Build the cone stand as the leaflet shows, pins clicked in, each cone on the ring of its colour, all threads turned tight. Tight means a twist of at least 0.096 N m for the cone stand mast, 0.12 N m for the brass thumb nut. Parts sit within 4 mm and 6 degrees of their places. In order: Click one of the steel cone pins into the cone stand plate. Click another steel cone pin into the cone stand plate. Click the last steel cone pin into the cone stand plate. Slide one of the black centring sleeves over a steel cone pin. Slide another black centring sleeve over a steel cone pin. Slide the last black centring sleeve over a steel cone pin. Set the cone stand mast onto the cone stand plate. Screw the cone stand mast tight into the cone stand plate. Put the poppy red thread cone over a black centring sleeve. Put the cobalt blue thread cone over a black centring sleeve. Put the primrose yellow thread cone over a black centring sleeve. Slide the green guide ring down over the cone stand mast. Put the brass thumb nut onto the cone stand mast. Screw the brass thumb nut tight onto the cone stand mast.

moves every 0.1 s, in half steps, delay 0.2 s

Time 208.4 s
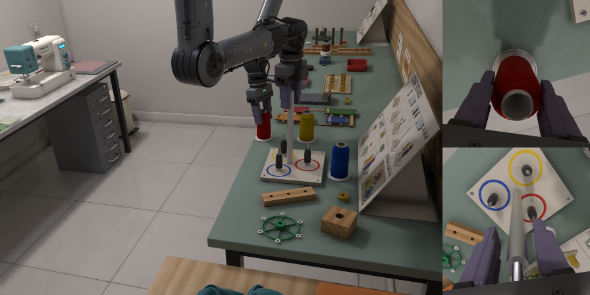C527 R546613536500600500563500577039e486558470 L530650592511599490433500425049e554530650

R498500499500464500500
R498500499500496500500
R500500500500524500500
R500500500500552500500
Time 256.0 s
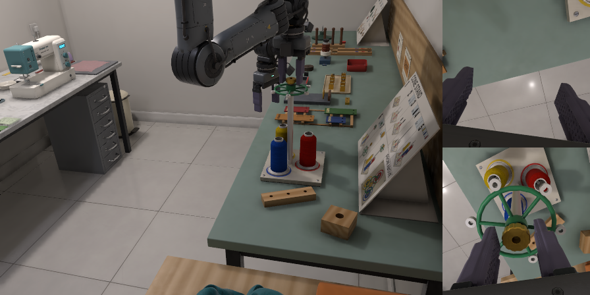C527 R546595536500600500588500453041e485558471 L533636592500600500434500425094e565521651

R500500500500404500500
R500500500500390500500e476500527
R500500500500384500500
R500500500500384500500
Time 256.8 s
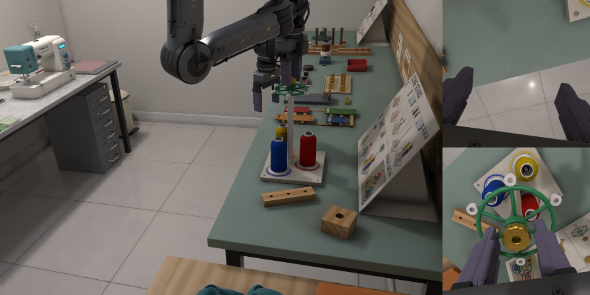C527 R546595536500600500557500582041e478557480 L533636592500600500434500425094e565521651

R500500500498396499500
R500498500498412499460e492496529
R500500500500438500500
R499500502500464500500
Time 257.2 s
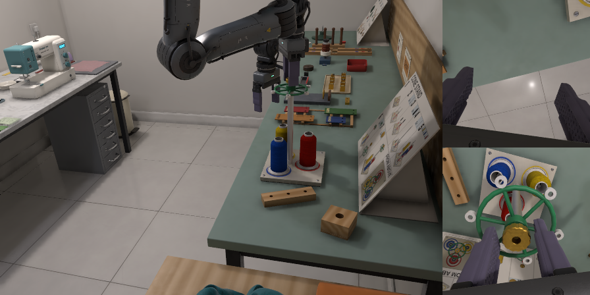C527 R546595536500600500476500597041e475556487 L533636592500600500434500425094e565521651

R500500500500494500500
R500500500500522500500
R500500500500554500500
R500500500500578500500
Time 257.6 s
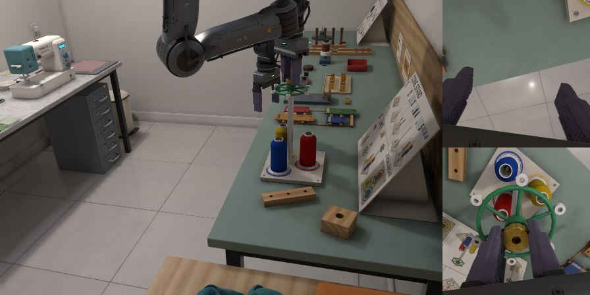C527 R546595536500600500449500586029e474556490 L533636592500600500434500425094e565521651

R500500500500598500500
R500500500500610500500
R500500500500616500500e511502474
R500500500501616498500
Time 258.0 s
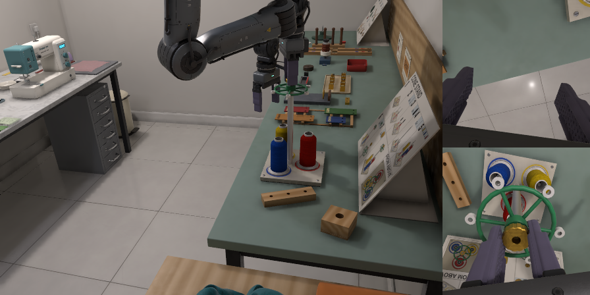C527 R546595536500600500502500600029e476557485 L533636592500600500434500425094e565521651

R500500500501616498500
R500500500500616500500
R500500500500616500500
R500500500501614498500
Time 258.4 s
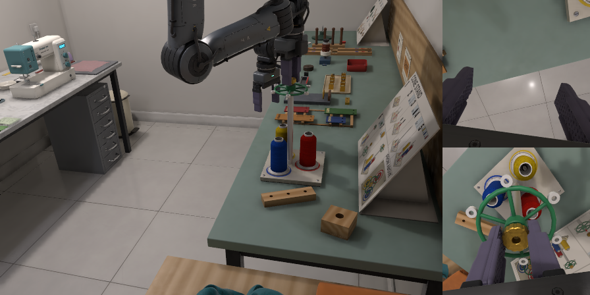C527 R546595536500600500578500562029e479557478 L533636592500600500434500425094e565521651

R500500500501604498500e516502482
R500500500501588498512
R500500500501564498500
R500500500500538500500
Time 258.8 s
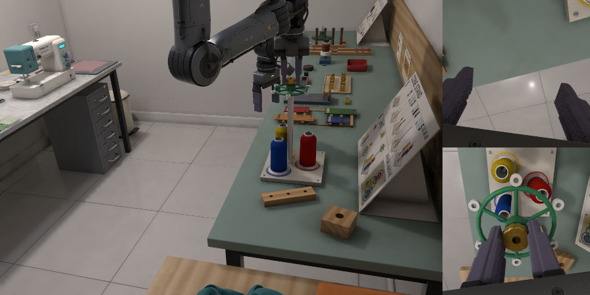C527 R546595536500600500598500482029e484558473 L533636592500600500434500425094e565521651

R500500500500506500500
R500500500500476500500
R500500500500446500500
R500500500500422500500
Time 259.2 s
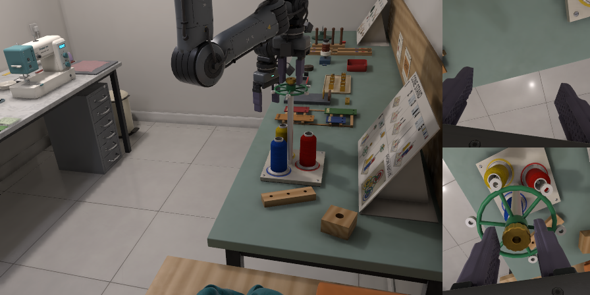C527 R546595536500600500589500454041e485558471 L533636592500600500434500425094e565521651

R500500500500402500500
R500500500500390500500
R500500500500384500500
R500500500500384500500
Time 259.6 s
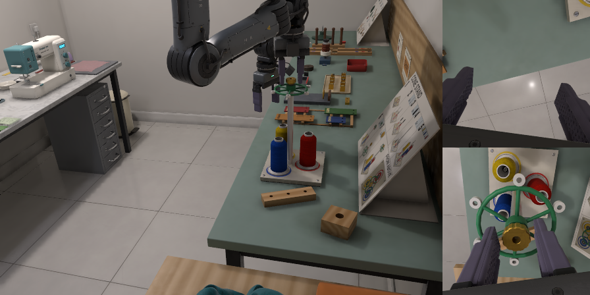C527 R546595536500600500600500508041e482558474 L533636592500600500434500425094e566521651

R500500500500384500500e478496533
R500500500500384500500
R500500500500384500500
R500500500500386500500
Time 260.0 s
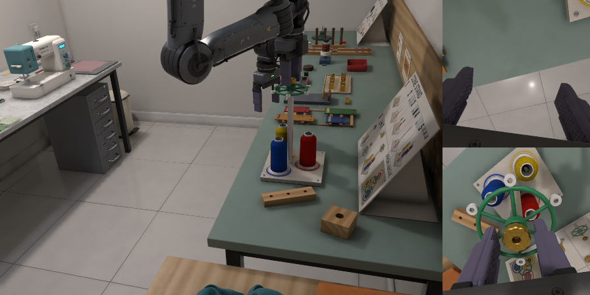C527 R546595536500600500557500582041e478557480 L533636592500600500434500425094e565521651

R500500500500396500500
R500500500498412499460
R500500500498438499500e495496526
R500500500500464500500
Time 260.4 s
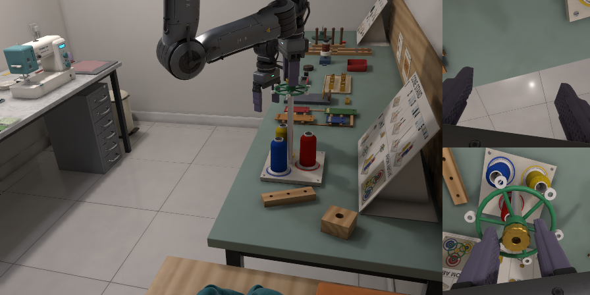C527 R546595536500600501476499597041e474556487 L533636592500600500434500425094e565521651

R500500500499494502500
R500500500499522502500
R502500501500554500500
R500500500501578498500
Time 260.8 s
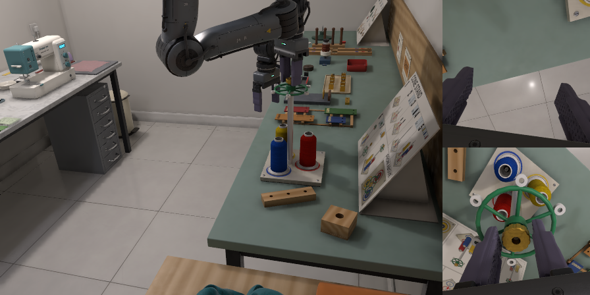C527 R546595536500600500449500586030e474556490 L533636592500600500434500425094e565521651

R500500500501598498500
R502500501500610500500
R502500501500614500500
R500500500501616498500
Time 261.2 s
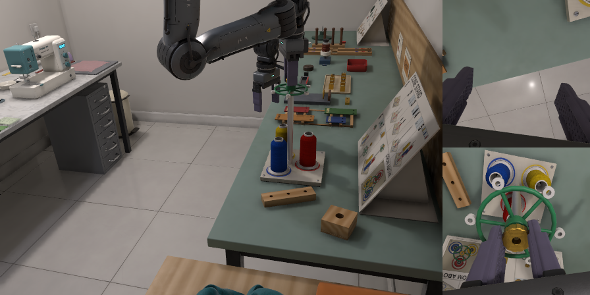C527 R546595536500600500502500600029e475557485 L533636592500600500434500425094e565521651

R500500500501616498500e514502473
R500500500500616500500
R500500500500616500500
R501500498501614498500
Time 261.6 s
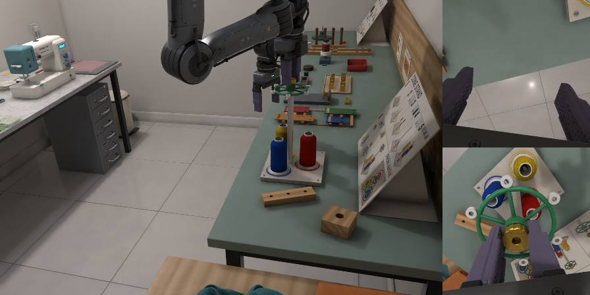C527 R546595536500600500578500562029e479557478 L533636592500600500434500425094e565521651

R501500498500604500500
R501500498500590500512
R500500500501564498500
R500500500500540500500
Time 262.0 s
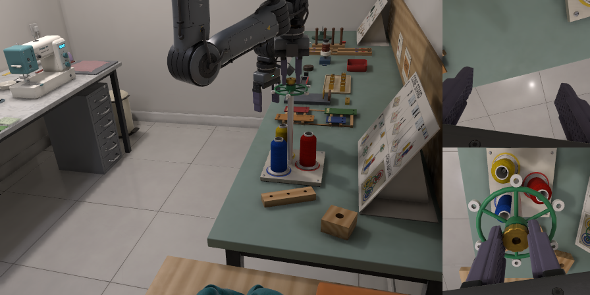C527 R546595536500600500598500482029e483558473 L533636592500600500434500425094e565521651

R498500499500518500500
R500500500
R501500498500500500500
hold
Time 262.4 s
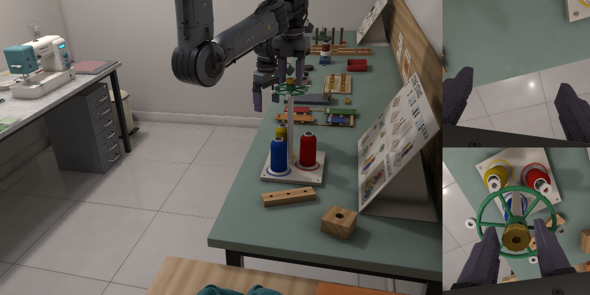C527 R546595536500600500587500450041e486558471 L533636592500600500434500425094e565521651

hold
hold
R499500502500486500500
R499500502500470500500
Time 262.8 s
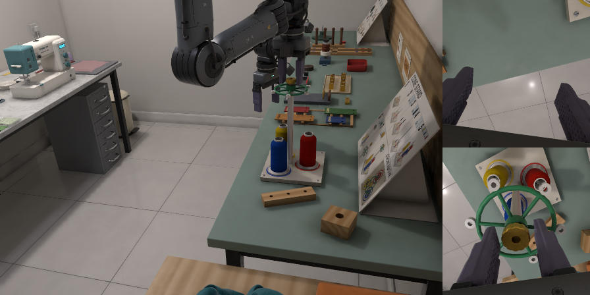C527 R546595536500600500587500450041e486558470 L533636592500600500434500425094e565521651

R500500500500446500500
R500500500500422500500
R500500500500402500500e479500523
R500500500500390500500
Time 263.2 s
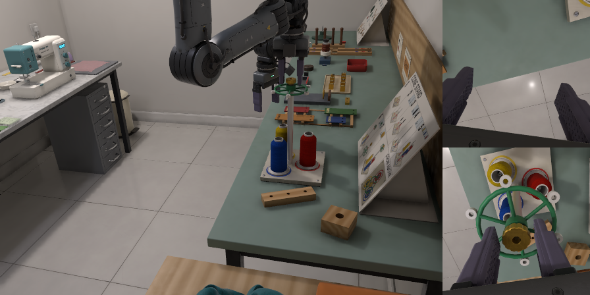C527 R546596536500600500598500479041e484558472 L533636592500600500434500425094e565521651

R500500500500386500500
R500500500498384499500
R500500500498384499500e481498532
R500500500500384500500
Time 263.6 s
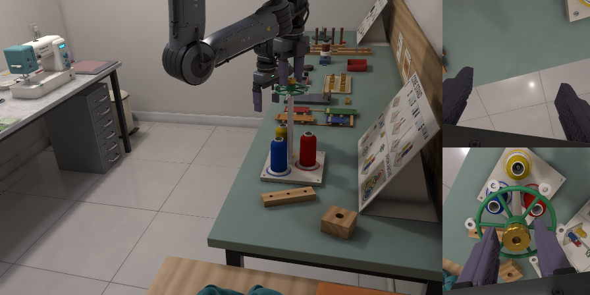C527 R546595536500600500581500558041e480557477 L533636592500600500434500425094e565521651

R500498500500384500500
R500498500500386500500
R500500500499396502500
R500500500499412502460
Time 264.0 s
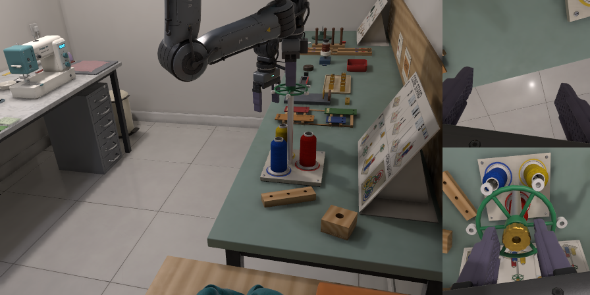C527 R546595536501600500506500600041e476557484 L533636592500600500434500425094e565521651

R500500500500436500500
R500500500500462500500
R500500500498494499500
R500500500500524500500
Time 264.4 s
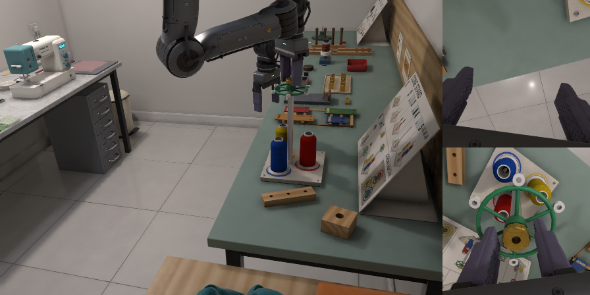C527 R546595536500600500449500586036e474556489 L533636592500600500434500425094e565521651

R500500500500554500500e503502488
R500500500500578500500
R500500500500598500500
R500500500500610500500
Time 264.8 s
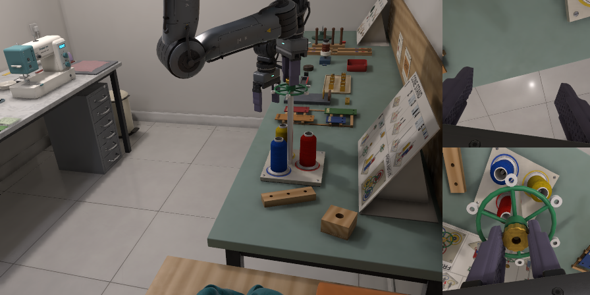C527 R546595536500600500473500596029e474556488 L533636592500600500434500425094e565521651

R500500500500614500500
R500500500500616500500e516504471
R500500500500616500500
R500500500500616500500
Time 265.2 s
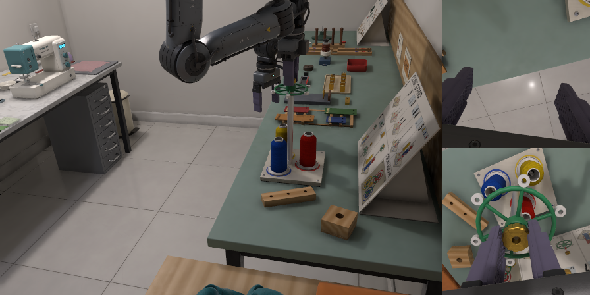C527 R546595536500600500554500584029e477557481 L533636592500600500434500425094e565521651

R500500500500616500500e520500474
R500500500498614499500
R500500500498604499500
R501500498500588500512
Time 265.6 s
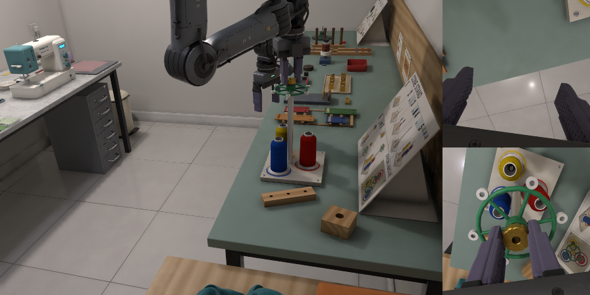C527 R546595536500600500599500512029e481558475 L533636592500600500434500425094e565521651

R500500500501564498500
R500500500500538500500
R500500500500506500500
R500500500498476499500
